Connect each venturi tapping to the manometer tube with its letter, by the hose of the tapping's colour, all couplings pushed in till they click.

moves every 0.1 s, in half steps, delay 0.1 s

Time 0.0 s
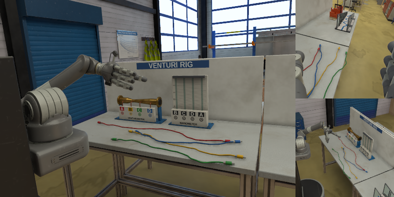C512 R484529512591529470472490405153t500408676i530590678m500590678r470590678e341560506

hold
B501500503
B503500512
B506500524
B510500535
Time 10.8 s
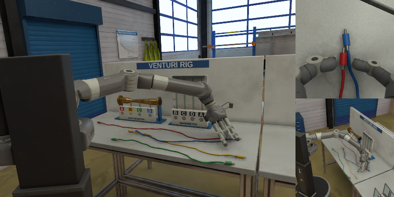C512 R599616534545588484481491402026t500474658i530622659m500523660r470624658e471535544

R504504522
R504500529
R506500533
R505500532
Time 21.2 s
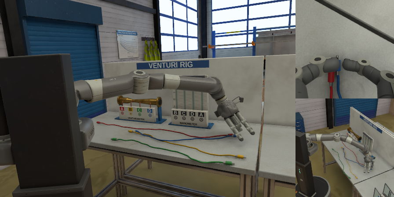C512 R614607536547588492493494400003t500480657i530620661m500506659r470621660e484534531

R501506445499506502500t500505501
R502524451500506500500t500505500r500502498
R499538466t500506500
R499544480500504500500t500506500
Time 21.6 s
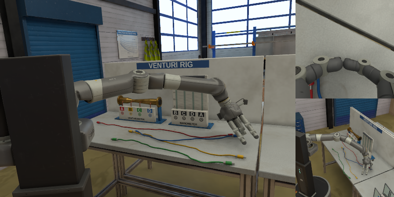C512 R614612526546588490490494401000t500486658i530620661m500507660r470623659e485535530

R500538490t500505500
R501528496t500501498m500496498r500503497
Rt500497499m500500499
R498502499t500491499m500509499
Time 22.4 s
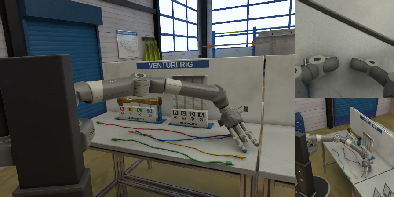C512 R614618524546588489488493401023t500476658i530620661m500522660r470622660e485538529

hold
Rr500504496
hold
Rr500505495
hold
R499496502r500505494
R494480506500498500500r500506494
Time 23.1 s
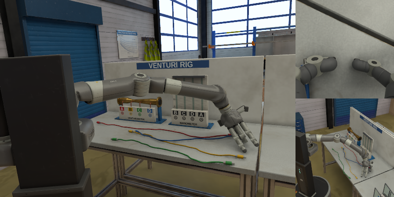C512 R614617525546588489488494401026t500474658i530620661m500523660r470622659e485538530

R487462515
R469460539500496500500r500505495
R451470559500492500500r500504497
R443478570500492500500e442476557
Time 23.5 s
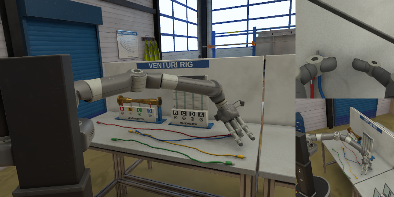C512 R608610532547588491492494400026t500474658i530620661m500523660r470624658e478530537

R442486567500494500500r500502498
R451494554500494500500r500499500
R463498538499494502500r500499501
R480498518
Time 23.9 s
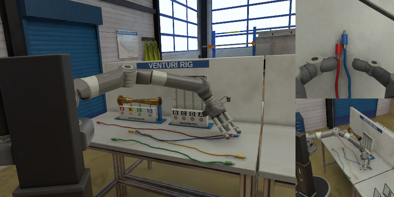C512 R597608544547588493497494400026t500474658i530620661m500523660r470624657e468527546

hold
hold
hold
R515502496501498498500
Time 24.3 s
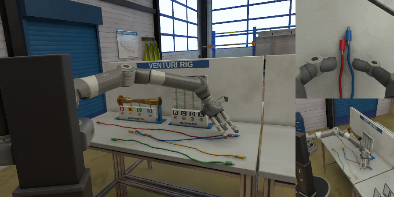C512 R596608545547588493497494400026t500474658i530620661m500523660r470625657e467527547

R532506492501498496500
R545512487501498496500
R549516488501496496500
R549520488501496496500
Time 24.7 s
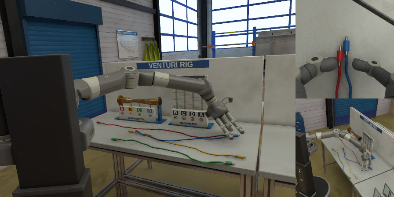C512 R605610543549587494499494400026t500474658i530620661m500523660r470625657e474531541

R548522489501496496500
R538528494501496496500
R524530497t500504500m500496500
R512526501t500505500m500495500
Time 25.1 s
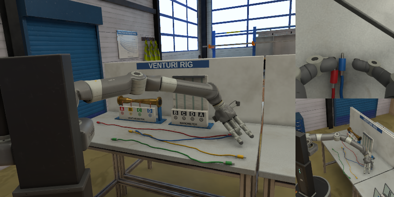C512 R614616541551586495501494400025t500475658i530620661m500523660r470625657e482538534

R504518501
R500510500t500504500m500495500
Rm500495500
Rt500503500m500495500
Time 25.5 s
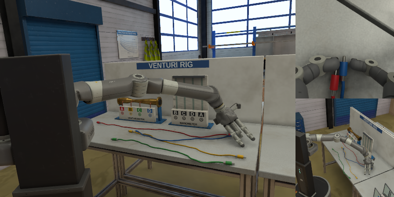C512 R614618541552585495501494400014t500480658i530620661m500517660r470626656e483539533

Rt500503500m500495500
Rt500503500m500495500
Rt500501499i500504496m500495498r500498502
Rt500508495i500501499m500485491r500494506
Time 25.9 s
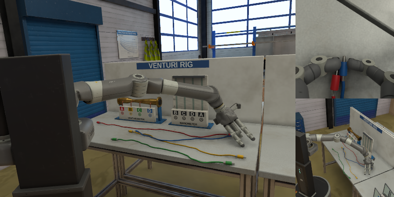C512 R614618541552585495501494400009t500481658i530620661m500513661r470626656e482539533

Rt500514491i500497502m500477483r500493506
Rt500516490i500494504m500475482r500492507
Rt500516491i500494505m500476484r500489509
Rt500516491i500497502m500475483r500488509
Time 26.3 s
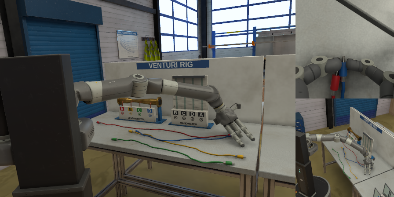C512 R614618541552585494501492400006t500482657i530610669m500512659r470622660e482540533

Rt500517491i500499501m500474483
Rm500474482r500488509
Ri500496502
Ri500498501m500473481
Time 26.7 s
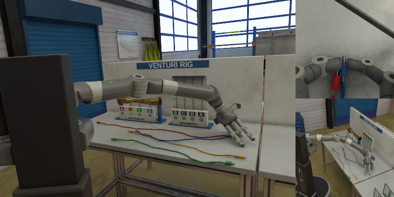C512 R614618540551586492500491400006t500483657i530609670m500512660r470618663e482540533

Ri500498501
Ri500495503
hold
hold
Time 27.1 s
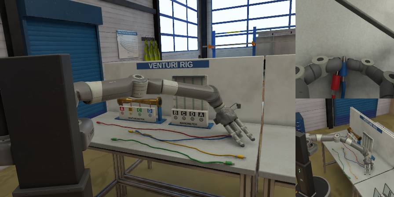C512 R614618540551586492501491400006t500483657i530604672m500512660r470618663e482540533

R503506509
R506504509
R512504503508500498500
R517506497507504500500
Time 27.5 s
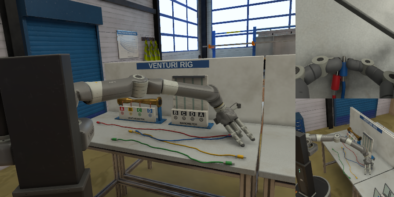C512 R615617540551585492500491400006t500483657i530602674m500512660r470617664e483540532

R517506485506504499500
R519508472506502499500
R518510459506502499500
R515512452
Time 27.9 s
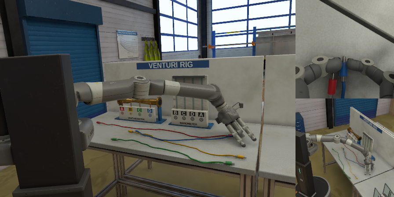C512 R617616536551585489494490401006t500483657i530602674m500512660r470609670e486542529

R511514462508498498500
R508518477508498498500
hold
R509520487
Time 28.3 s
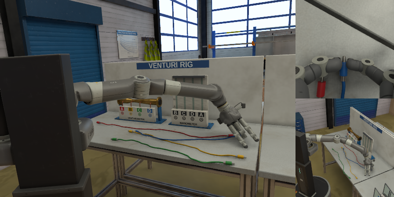C512 R617616533551585487493489401006t500483657i530602674m500512660r470604673e486541529

hold
R509518487
hold
R507514483506496502500
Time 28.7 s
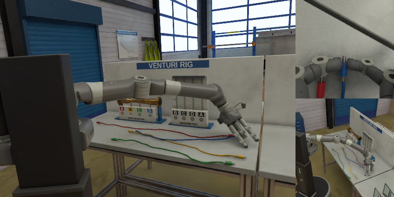C512 R617616533550585487493489401006t500483657i530602674m500512660r470603673e486541529

R506506477499496504500
R507504476494498506500
R503504481492500504500t500514492i500499500m500476485r500503498
R500502493495498504500t500506497m500489495r500502499
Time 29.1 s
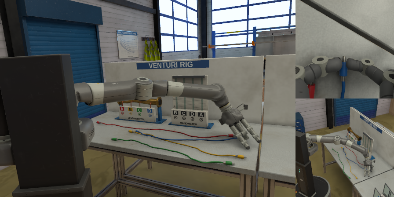C512 R618617527547586481493482402006t500483657i530602674m500512660r470603673e489543524

Rt500499500i500501500m500500501r500500501
Rt500498500i500501500m500502500
Rt500497499m500503499
Rt500496500m500504499r500499501
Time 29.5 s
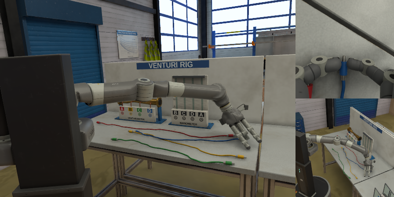C512 R618617528546587481495481402010t500481658i530602674m500514661r470602674e489544523

R498500499t500492500i500509494m500510499r500509494
R499500497t500494500i500515490m500509500r500514490
Ri500516489r500511492
Rt500498500i500514489r500515489
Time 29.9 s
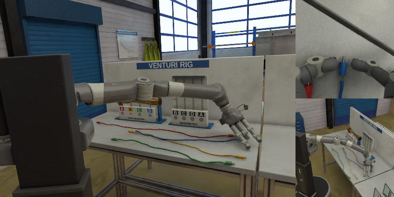C512 R618617528546587481495481402025t500475657i530614666m500523660r470613667e489543524

Rt500499501i500507494r500511491
R495484504i500505496
R487466508503500499500i500505496r500505496
R467460524507500500500e461466554
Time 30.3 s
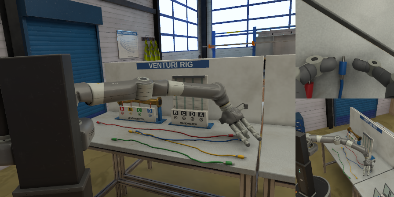C512 R616614528546587482495482402027t500474658i530620661m500524660r470623658e487540527

R447468539510498500500i500505496e439458572
R433478549510496500500
R429486548510498500500
R440490539509500501500
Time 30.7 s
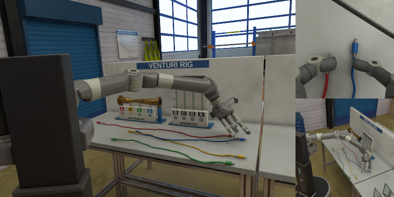C512 R603608538547588490497490401027t500474658i530623658m500524660r470625657e473530542

R455496527506498502500i500502498
R476500515504498501500
hold
hold
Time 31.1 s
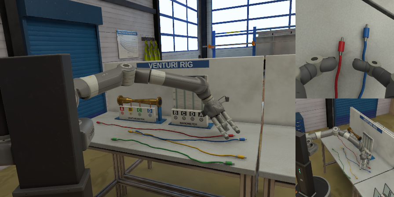C512 R597608543547588494498494400027t500474658i530623659m500524660r470625657e467526546

Ri500503497
hold
R508512503500506500500
R518528505500512500500
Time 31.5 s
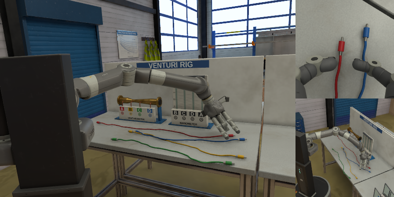C512 R597609543547588493496494400027t500474658i530623659m500524660r470625657e468527546

R521540505500510500500
R521544502500506500500
R513536499
R504526501
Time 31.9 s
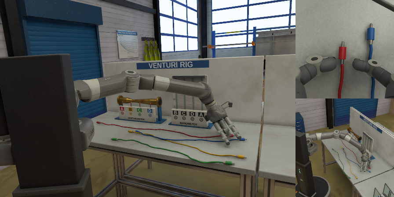C512 R602618543546588490490494401027t500474658i530622659m500524660r470625657e473536543

R501514503
R499508502
hold
hold
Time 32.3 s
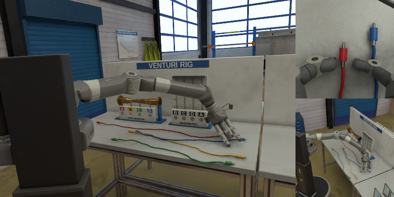C512 R602618543546588490490494401026t500475657i530622659m500524660r470626656e473537542

R498504499t500504501i500502498m500495500
R497502501
Rm500495500
Rt500503500m500495500
Rt500503500m500495500
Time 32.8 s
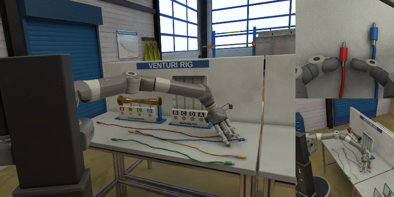C512 R602618543546588490491494401018t500478657i530621660m500519660r470626656e473536543

Rm500495500
Rt500503500m500495500
Rt500503501m500495500
Rt500504501m500495500
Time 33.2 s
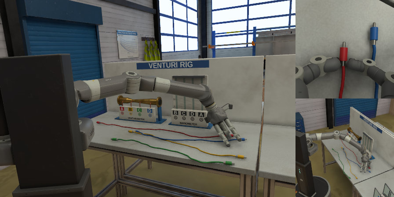C512 R601618543546588490491494401010t500481657i530621660m500514660r470626656e473536543

Rm500495500
Rt500502498m500494496r500498501
Rt500508494i500499500m500484489r500495504
Rt500515490i500496503m500475481r500493506
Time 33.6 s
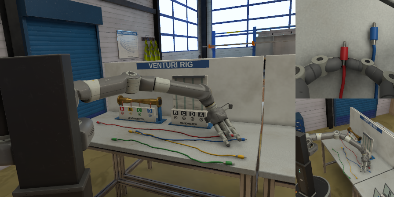C512 R601618543546588490491494401007t500482658i530621660m500512661r470625657e473536543

R500498500t500517489i500493506m500473480r500493506
R500490500t500518489i500494505m500472480r500493506
R498472503500498500500t500519488i500495503m500472480r500492506
R492454504500494500500t500518489i500495503m500474482r500492506
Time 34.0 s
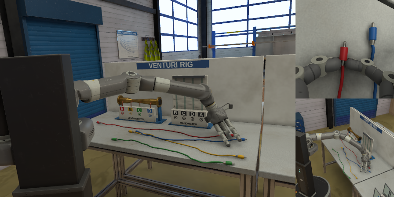C512 R601617543546588490491494401007t500481658i530613667m500511660r470620661e473535543

R483446503500484500500t500515491i500496503m500479486r500492506e478456514
R477448506500472500500t500511493i500498501m500484490r500492505e474442514
R468456512500466500500t500512493i500502499m500483490r500492505
R459466514497462501500t500514491i500503498m500481488r500492505
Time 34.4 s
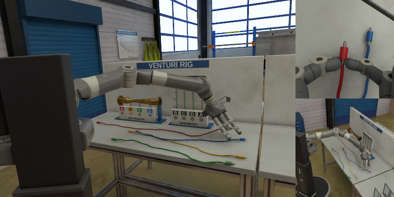C512 R598606545548588497506494400007t500481659i530603673m500511660r470610668e467522546

R453474516497462501500t500515490i500505497m500478486r500492505
R451480520497464501500t500517489m500476484r500492505
R449486521497464501500t500519488m500474482r500491504
R448492523499462502500t500520487m500472481r500493503
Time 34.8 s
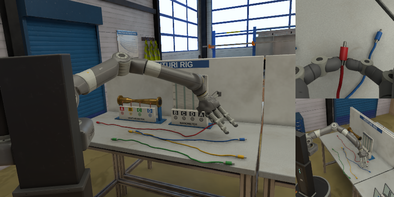C512 R587601549547588509534492406007t500481659i530606671m500511660r470601673e460507546

R449496526499462502500r500495502
R450500527499462502500
R453506531499462502500
R457510531497462501500
